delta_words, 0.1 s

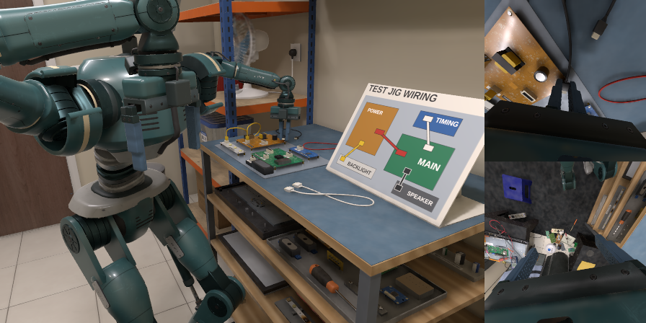R -125 172 549, 0 100 0, 57 0 83, 110. L 153 391 1378, -5 99 -10, 93 1 -36, 13. Base. Camera 424, -1 33 94, 100 4 0

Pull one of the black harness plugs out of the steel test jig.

R right 0 L right 12 up 24 away 5 ccw 6 close 13 B500500500
